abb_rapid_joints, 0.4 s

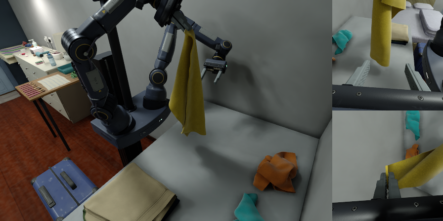R joints -32 18 42 63 -67 94 142, 430 -14 1471, 79 0 -62, -62 0 -79, 3. L joints 38 10 14 101 38 84 -118, 396 223 1175, 9 -88 -47, -99 -10 0, 70. Torso joints 574. Base. Camera 798 -542 1600, -56 59 -58, 76 64 -8
T_ROB_R: MoveAbsJ [-31.9,18.1,42.4,63.3,-67.1,93.6,142.0], vmax, fine, tool0;
T_ROB_R: g_MoveTo 3.2;
T_ROB_L: MoveAbsJ [37.8,10.1,14.0,101.4,37.9,84.2,-118.4], vmax, fine, tool0;
T_ROB_L: g_MoveTo 69.6;
Set_torso [574.4];
Set_base [0.0,0.0,0.0];

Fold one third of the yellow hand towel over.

T_ROB_R: MoveAbsJ [-31.9,18.0,42.4,63.5,-67.2,93.4,142.1], vmax, fine, tool0;
T_ROB_R: g_MoveTo 5.1;
